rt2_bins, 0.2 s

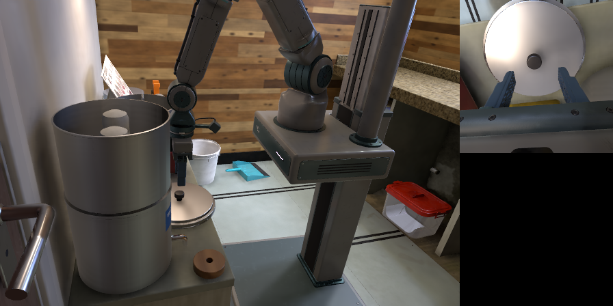R 444 109 805, 2 0 -100, -1 100 0, 60. Camera 518 877 1252, -24 -87 -44, -97 23 7

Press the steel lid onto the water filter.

0 128 128 124 128 128 132 115
